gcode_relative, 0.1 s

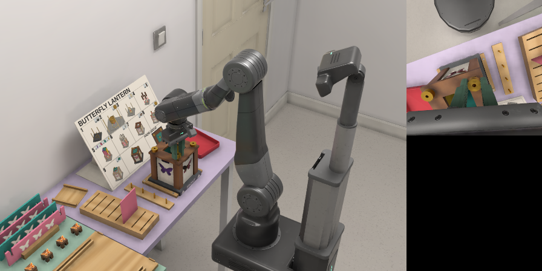R 421 -62 179, 0 0 -100, 26 96 0, 22. Base. Camera -444 1200 1378, 42 -69 -59, -85 -52 1

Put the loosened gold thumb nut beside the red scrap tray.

G91 G1 X-1.4 Y-14.9 Z10.3 A0.0 B-0.1 C-10.0 S0.0
